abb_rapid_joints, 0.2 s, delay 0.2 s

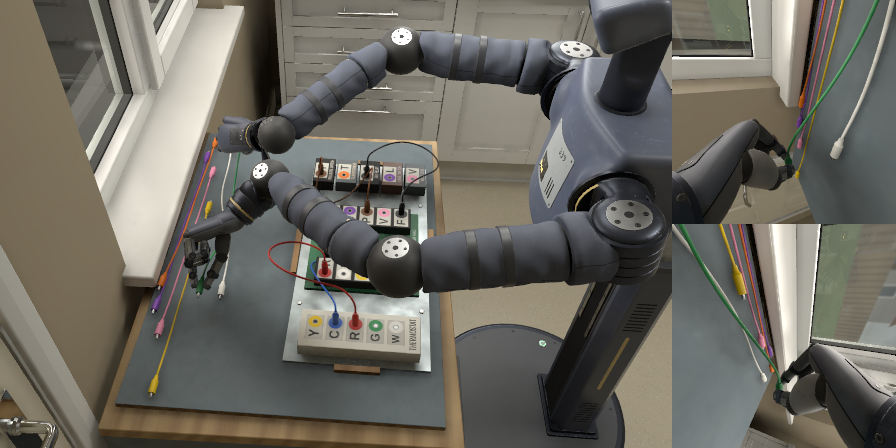R joints 92 11 -113 56 44 -78 39, 738 -219 85, 2 -76 -65, 100 3 -1, 0, tips 14 36 125, 16 58 127, 6 45 63, -10 43 56, -22 41 51. L joints 81 9 -88 55 23 -86 30, 737 178 86, 6 76 -65, -100 7 0, 0, tips 15 -38 125, 15 -59 127, 7 -45 63, -10 -43 56, -22 -42 51. Torso joints 632. Base. Camera 445 889 977, 5 -70 -71, -100 -8 1
T_ROB_R: MoveAbsJ [92.5,11.1,-112.5,56.4,44.2,-78.4,39.5], vmax, fine, tool0;
T_ROB_R: g_MoveTo 0.2;
T_ROB_R: Set_thumb [14.5,36.2,124.7];
T_ROB_R: Set_index [15.7,57.6,127.1];
T_ROB_R: Set_middle [6.2,45.3,63.1];
T_ROB_R: Set_ring [-10.0,43.2,56.3];
T_ROB_R: Set_little [-22.0,41.4,51.1];
T_ROB_L: MoveAbsJ [80.9,9.2,-87.8,55.5,23.1,-85.5,29.6], vmax, fine, tool0;
T_ROB_L: g_MoveTo 0.0;
T_ROB_L: Set_thumb [15.3,-37.9,124.5];
T_ROB_L: Set_index [15.4,-59.5,126.7];
T_ROB_L: Set_middle [6.7,-44.9,62.6];
T_ROB_L: Set_ring [-9.7,-43.2,56.4];
T_ROB_L: Set_little [-22.0,-41.9,51.1];
Set_torso [631.9];
Set_base [0.0,0.0,0.0];

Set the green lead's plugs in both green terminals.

T_ROB_R: MoveAbsJ [100.1,18.9,-105.0,69.2,56.0,-79.1,41.5], vmax, fine, tool0;
T_ROB_R: g_MoveTo 0.0;
T_ROB_R: Set_thumb [17.4,55.3,117.8];
T_ROB_R: Set_index [18.8,38.3,120.7];
T_ROB_R: Set_middle [6.3,45.3,63.3];
T_ROB_R: Set_ring [-10.8,43.2,55.5];
T_ROB_R: Set_little [-21.9,42.2,51.2];
T_ROB_L: MoveAbsJ [84.8,19.9,-78.9,71.7,34.5,-89.5,33.3], vmax, fine, tool0;
T_ROB_L: Set_thumb [17.2,-55.9,117.5];
T_ROB_L: Set_index [18.4,-41.3,120.6];
T_ROB_L: Set_middle [6.6,-44.8,62.4];
T_ROB_L: Set_ring [-10.7,-43.2,55.4];
T_ROB_L: Set_little [-21.7,-41.9,51.0];
Set_torso [630.1];
